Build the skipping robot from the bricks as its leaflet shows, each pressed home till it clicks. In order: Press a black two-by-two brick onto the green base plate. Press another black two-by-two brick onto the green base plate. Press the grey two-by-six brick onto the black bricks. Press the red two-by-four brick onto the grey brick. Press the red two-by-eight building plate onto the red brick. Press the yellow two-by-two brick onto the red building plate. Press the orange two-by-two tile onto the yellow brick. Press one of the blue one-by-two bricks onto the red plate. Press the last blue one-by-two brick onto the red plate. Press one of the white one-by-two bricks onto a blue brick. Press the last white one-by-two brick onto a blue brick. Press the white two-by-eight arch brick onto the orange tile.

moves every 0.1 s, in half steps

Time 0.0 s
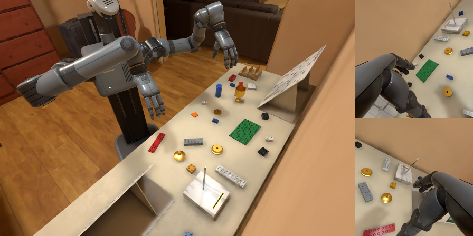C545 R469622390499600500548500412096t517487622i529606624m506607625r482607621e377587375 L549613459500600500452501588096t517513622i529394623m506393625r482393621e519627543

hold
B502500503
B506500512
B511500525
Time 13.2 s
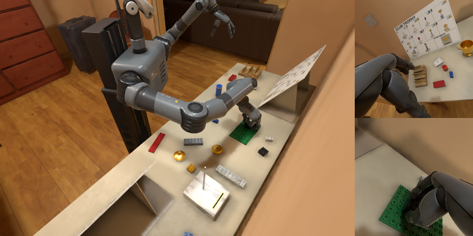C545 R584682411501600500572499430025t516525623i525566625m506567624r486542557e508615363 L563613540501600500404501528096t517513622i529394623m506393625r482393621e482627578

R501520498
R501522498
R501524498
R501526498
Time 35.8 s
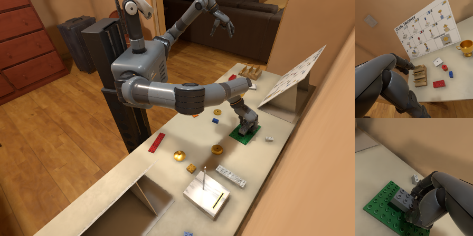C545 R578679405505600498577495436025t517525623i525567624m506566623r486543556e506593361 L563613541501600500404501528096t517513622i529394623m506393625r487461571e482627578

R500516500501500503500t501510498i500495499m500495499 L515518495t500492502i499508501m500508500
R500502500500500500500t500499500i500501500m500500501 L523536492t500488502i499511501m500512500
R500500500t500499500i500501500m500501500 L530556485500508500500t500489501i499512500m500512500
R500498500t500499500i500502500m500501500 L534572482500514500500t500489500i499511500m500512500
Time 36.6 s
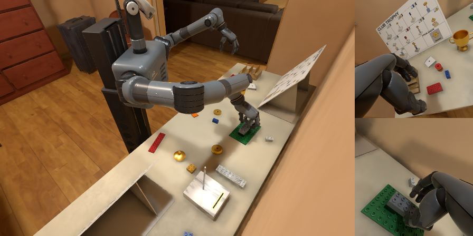C545 R578673405505600498577495436037t517519623i526574624m506572624r486542557e503589359 L575637535501600500409501542055t517491624i527419625m506418625r487460567e481633577

R454432476501500503500r500499505 L542596479497524497500t500497500e508508497
R440432468r500499505 L539594480497522497500t500500499m500501500
R431436464501500503500t500501500r500499504 L536584483499520497500t500491499i500505499m500504499r500500498
R427442462500500504500r500499503 L528570486499516497500t500499500i500501500m500501500r500500499
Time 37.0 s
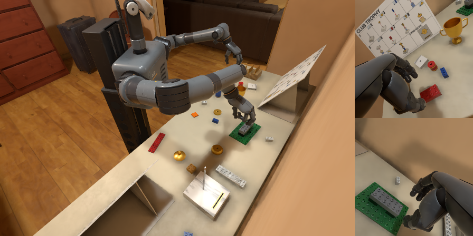C545 R567659399505600499577496436045t517516623i526577624m506577625r487541564e490581350 L584658531501600498418502557048t517486623i526422625m506421625r487459567e484635576

R425446462e423468461 L517554490499510497500i500499500
R423446461500500504500 L509538495m500498500r500500501
R423446461 L503520499t500501500m500499500
R423448461500502504500
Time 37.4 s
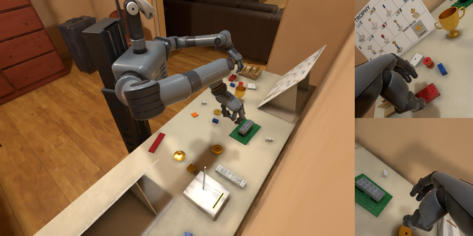C545 R550647391503600499577498436044t517517623i526577624m506577625r487540566e472575341 L588668529502600498422503563047t517485624i526422625m506422624r487460567e486637575

R425450462 L500500500
R428452461500500504500
R440460468
R456470477501500503500
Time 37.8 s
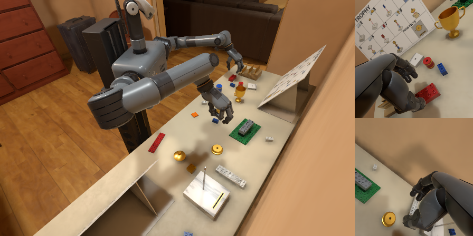C545 R535636383501600500577499436044t517517623i526577624m506577625r487540566e452576335 L588668529502600498422503562047t517485624i526422625m506421624r487459567e486637574

R477484488
R493494497
L502502501500502500500
hold
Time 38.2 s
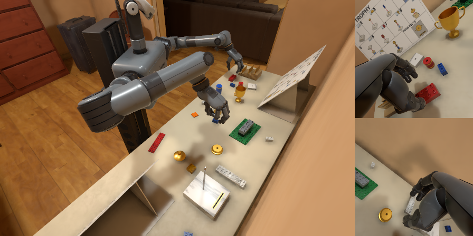C545 R530633381500600500577500436044t517517623i526577624m506577625r487540566e447577334 L588669529502600498422503563047t517485624i526422625m506421624r487459567e486637574

hold
L501518498
L503538499500498500500
L503554499
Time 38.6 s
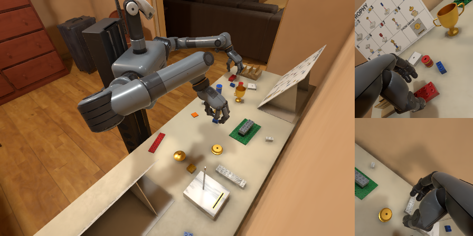C545 R530633381500600500577500436044t517517623i526577624m506577625r487540566e448577334 L588671529502600498422503563047t517485624i526422625m506421624r487459567e486638574

L503558499
L500548500
L500534500
L500524500
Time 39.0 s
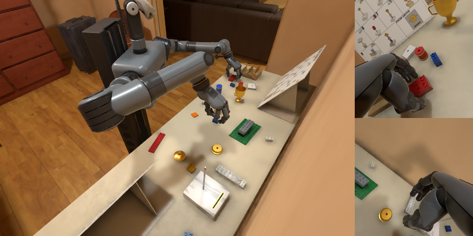C545 R530633381500600500577500436044t517517623i526577624m506577625r487540566e448577334 L588682529502600498422503562047t517485624i526422625m506421624r487459567e485642573

L500516500
hold
hold
hold
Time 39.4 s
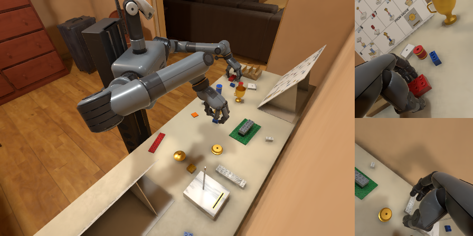C545 R530633381500600500577500436044t517517623i526577624m506577625r487540566e448577334 L588684529502600498422503562047t517485623i526422625m506421624r487459567e485642573

L500502500t500495500i500505500m500505500
L500494500
L500492500t500495500i500505500m500505500
Lt500496500i500505500m500505500
